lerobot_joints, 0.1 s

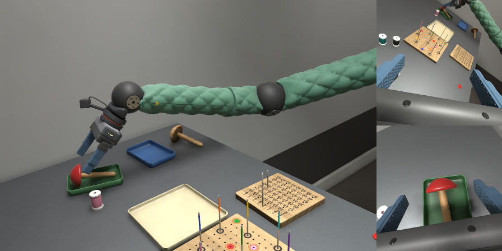R joints 71 11 -49 54 -135 62 8, 1157 -31 80, 64 27 -72, 39 -92 0, 110. L joints -24 56 57 132 -73 67 -6, 510 515 248, 70 -60 -39, -56 -80 24, 110. Torso joints 526. Camera 844 799 496, 2 -93 -38, -100 1 -8
{"right_j1.pos": 70.6, "right_j2.pos": 10.6, "right_j3.pos": -48.6, "right_j4.pos": 54.3, "right_j5.pos": -134.9, "right_j6.pos": 62.2, "right_j7.pos": 8.2, "right_grip.pos": 100, "left_j1.pos": -24.4, "left_j2.pos": 56.4, "left_j3.pos": 56.8, "left_j4.pos": 132.2, "left_j5.pos": -73.0, "left_j6.pos": 66.6, "left_j7.pos": -5.8, "left_grip.pos": 100, "t1.pos": 526.0}

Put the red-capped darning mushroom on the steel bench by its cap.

{"right_j1.pos": 70.5, "right_j2.pos": 9.1, "right_j3.pos": -48.9, "right_j4.pos": 50.3, "right_j5.pos": -135.0, "right_j6.pos": 59.2, "right_j7.pos": 7.2, "right_grip.pos": 100, "left_j1.pos": -24.4, "left_j2.pos": 56.3, "left_j3.pos": 56.8, "left_j4.pos": 132.2, "left_j5.pos": -73.0, "left_j6.pos": 66.6, "left_j7.pos": -5.8, "left_grip.pos": 100, "t1.pos": 526.1}
